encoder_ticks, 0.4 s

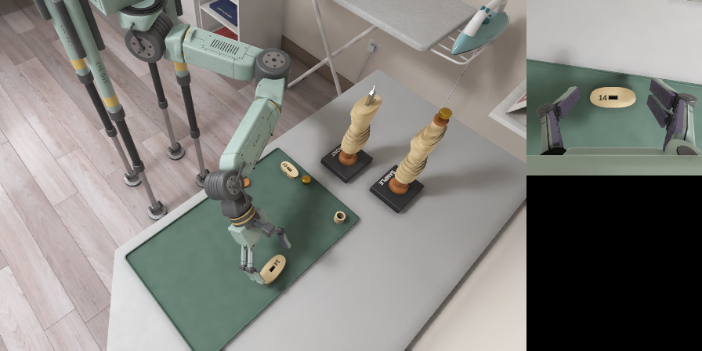R joints -35 87 95 100 133 75 -82, 878 -117 64, 64 7 -77, 14 -99 3, 106. Torso joints 608. Base. Camera 1085 -377 937, -40 40 -83, 67 74 4
1649,3040,3135,3189,3561,2896,1118,106,608,0,0,2048

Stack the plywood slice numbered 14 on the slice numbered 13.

1649,3028,3146,3183,3576,2885,1115,106,608,0,0,2048
